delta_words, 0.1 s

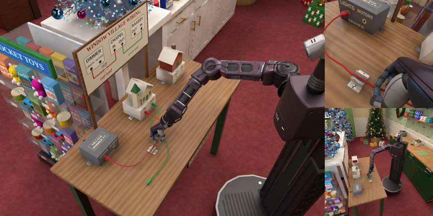R -27 1158 846, 5 91 -41, -86 25 45, 0, tips 15 29 91, 16 41 92, 6 37 56, -8 35 50, -18 34 45. Base. Camera 1189, 0 73 68, 100 0 0

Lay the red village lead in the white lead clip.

R left 1 down 3 tipnear 1 tipright 2t500505498i501496497m500500500r500500499l500500500 B500500500
